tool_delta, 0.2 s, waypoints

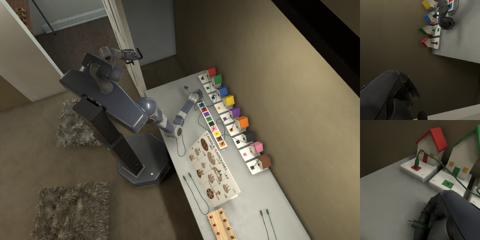R 66 1611 1038, -29 89 35, 77 0 64, 0, tips 18 34 106, 19 56 107, 7 43 68, -10 41 61, -21 40 55. L -381 1253 1129, 5 77 64, -100 0 7, 12, tips 18 -28 106, 18 -65 107, 7 -44 75, -10 -41 66, -21 -39 59. Base. Camera 1607, -3 89 45, 100 3 0

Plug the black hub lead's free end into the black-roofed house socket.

R500500498501500499499t500506497i501493497m500500497r500501497l500501498 L500499500500500500501t500501500i500500500m500500499r500500500l500500500 B500500500
